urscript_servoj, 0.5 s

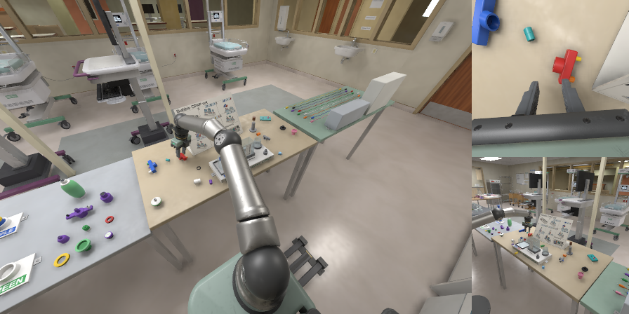R joints 20 70 49 50 -35 68 -17, 761 23 68, 9 23 -97, 49 -86 -16, 34. Torso joints 489. Base. Camera 3 106 705, 61 -38 -69, -52 -85 0
servoj([0.3552, 1.2193, 0.8574, 0.8653, -0.6033, 1.1808, -0.2945])
rq_move(175)
set_torso([0.489])
set_base([0.000, 0.000, 0.0000])

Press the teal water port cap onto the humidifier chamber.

servoj([0.3266, 1.2305, 0.8692, 0.8540, -0.6199, 1.1223, -0.3508])
